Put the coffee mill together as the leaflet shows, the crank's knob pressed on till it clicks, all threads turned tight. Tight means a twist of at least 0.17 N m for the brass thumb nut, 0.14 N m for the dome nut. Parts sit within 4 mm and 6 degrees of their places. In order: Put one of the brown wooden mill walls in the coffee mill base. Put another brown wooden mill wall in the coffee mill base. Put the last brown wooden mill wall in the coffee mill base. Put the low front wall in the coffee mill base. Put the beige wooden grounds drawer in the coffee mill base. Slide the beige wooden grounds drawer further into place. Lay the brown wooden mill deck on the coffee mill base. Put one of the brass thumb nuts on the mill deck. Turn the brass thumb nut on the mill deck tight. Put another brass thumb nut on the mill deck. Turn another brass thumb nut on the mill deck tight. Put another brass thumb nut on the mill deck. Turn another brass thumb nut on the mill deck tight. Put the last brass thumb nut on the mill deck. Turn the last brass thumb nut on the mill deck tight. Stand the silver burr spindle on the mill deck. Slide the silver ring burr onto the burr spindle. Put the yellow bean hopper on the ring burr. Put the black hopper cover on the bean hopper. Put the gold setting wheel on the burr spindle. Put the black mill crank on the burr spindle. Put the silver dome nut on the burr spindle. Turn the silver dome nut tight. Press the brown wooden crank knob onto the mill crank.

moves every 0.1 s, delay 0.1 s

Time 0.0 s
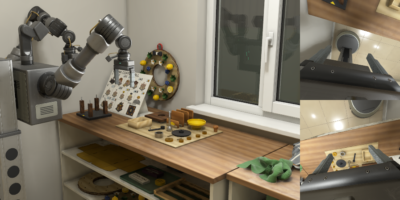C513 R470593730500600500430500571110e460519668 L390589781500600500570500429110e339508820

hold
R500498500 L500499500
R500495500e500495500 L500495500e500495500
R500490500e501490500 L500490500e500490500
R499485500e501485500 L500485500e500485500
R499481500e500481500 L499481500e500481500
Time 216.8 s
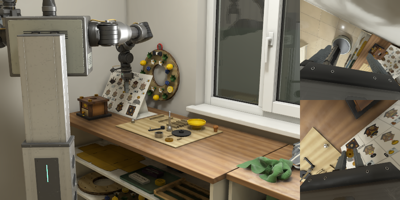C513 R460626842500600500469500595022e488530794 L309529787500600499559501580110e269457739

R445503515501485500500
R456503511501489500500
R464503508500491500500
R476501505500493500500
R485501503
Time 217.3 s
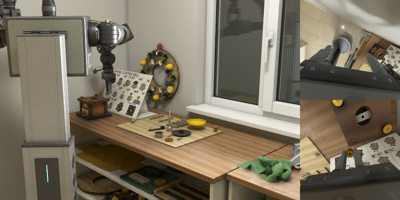C513 R431628849500600500445500583022e459533801 L308529787500600499559501581110e269457739

R494500501
R498500499500499501500
hold
R501500500500500500500
hold
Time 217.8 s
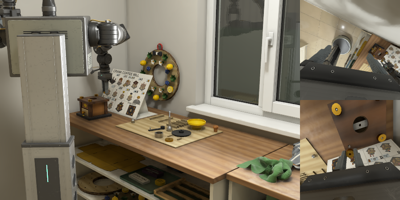C513 R429628849500600500443500582022e458533801 L309529787500600499559501580110e269457739

hold
hold
hold
hold
R499503499
R497507498
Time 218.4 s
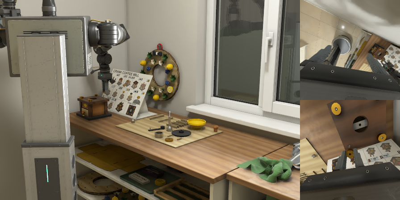C513 R429628849500600500443500582022e458533801 L309529787500600499559501581110e269457739

R496511497
R497512498
R498512499
R499510499
R500507499
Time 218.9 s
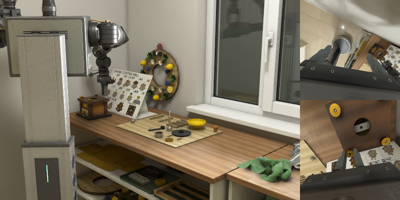C513 R427634848500600500443500582022e456537801 L309529787500600499559501581110e269457739

R500504500
hold
hold
hold
R501503500
R501502500
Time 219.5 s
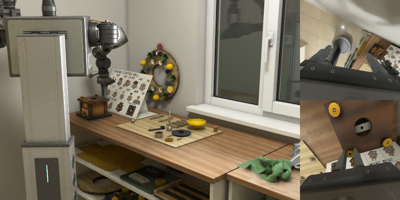C513 R427635848500600500443500582022e456538801 L309529787500600499559501580110e269457739

R501500500
R501499500
R501500500
R500502500
R500503500
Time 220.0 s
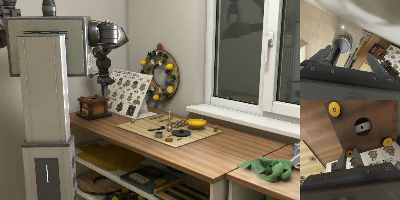C513 R428635848500600500443500582022e456538801 L309529787500600499559501581110e269457739

R500503500
hold
hold
hold
R500503500
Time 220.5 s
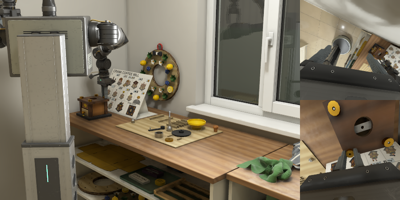C513 R428636848500600500443500582022e456538801 L309529787500600499559501580110e269457739

R500505500500504500500
R499504500500524500500
R499503500500547500500
R499503501500558500500
R499503501500561500500
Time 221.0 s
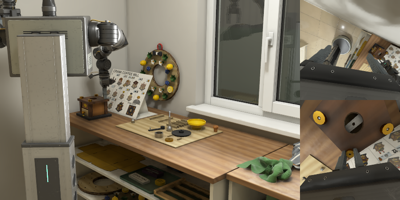C513 R428637848500600500495500600022e455542800 L309529787500600499559501580110e269457739

R499503501500561500500
R500503501500561500500
R500503501500560500500e500506497
R500503501500561500500
R500503501500560500500e499502499
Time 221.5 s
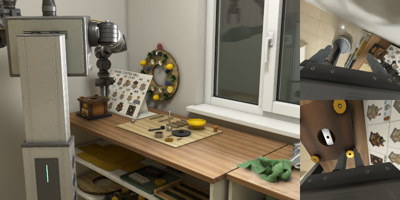C513 R428637848500600500588500548022e455546799 L309529787500600499559501581110e269457739

R500503501500560500500e500499499
R500503501500560500500
R500503500500561500500e501502499
R500503500500562500500e502499499
R501503500500560500500e502499500
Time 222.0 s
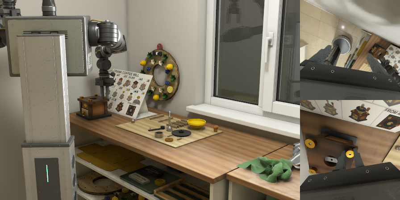C513 R428637848500600500582500443022e455546799 L309529787500600499559501581110e269457739

R500503500500561500500e501501499
R500502500500561500500
R500502500500561500500
R500502500500560500500
R500502499500561500500
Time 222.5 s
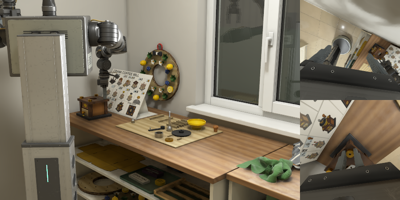C513 R428637848500600500487500401022e456549799 L309529787500600499559501580110e269457739

R500502499500562500500
R500502499500561500500
R499502499500561500500e500503499
R499502499500561500500
R499502499500561500500e500501500
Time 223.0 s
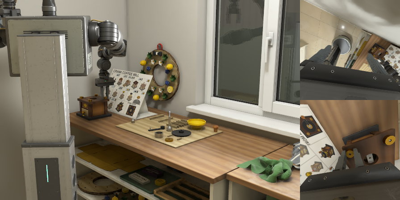C513 R428637848500600500405500468022e456551798 L309529787500600499559501581110e269457739

R499502500500561500500
R499502500500556500511e499502499
R499502500500535500500
R499502500500514500500
hold
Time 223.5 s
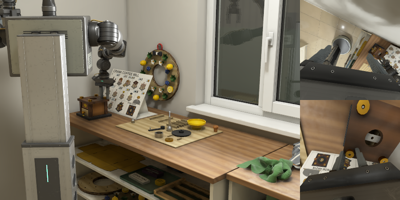C513 R428637848500600500410500543033e455552798 L309529787500600499559501581110e269457739

R501500499500496500500
R501499499500476500500
R500499500500455500500
R500500501500444500500
R500500501500442500500
